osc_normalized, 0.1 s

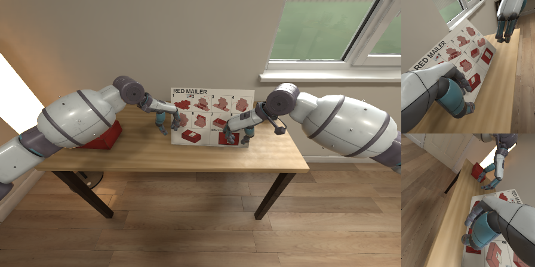R 683 -161 933, 16 -10 -98, 26 96 -6, 25, tips 21 35 153, 30 81 154, 6 81 154. L 753 143 935, -7 -3 -100, -71 71 3, 31, tips 21 -32 153, 30 -83 154, 5 -83 154. Base. Head 0 43. Camera 214 0 1410, 73 0 -68, 0 -100 0

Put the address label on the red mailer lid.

[0.000, 0.000, 0.000, 0.000, 0.000, 0.000, 0.57, 0.000, 0.000, 0.000, 0.000, 0.000, 0.000, 0.000, 0.000, 0.000, 0.000, 0.000, 0.000, 0.000, 0.000, 0.000, 0.49, 0.000, 0.000, 0.000, 0.000, 0.000, 0.000, 0.000, 0.000, 0.000, -0.003, -0.062, 0.000, 0.000, 0.000]
